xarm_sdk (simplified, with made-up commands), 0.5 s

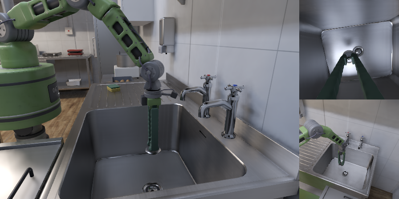R 657 -327 800, 0 0 -100, 0 -100 0, 18. Camera 516 -1018 1237, 17 93 -31, 98 -19 -1
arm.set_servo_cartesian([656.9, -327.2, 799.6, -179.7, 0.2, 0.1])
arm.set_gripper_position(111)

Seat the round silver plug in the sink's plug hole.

arm.set_servo_cartesian([654.5, -334.8, 775.8, -180.1, -0.1, 0.0])
arm.set_gripper_position(3)
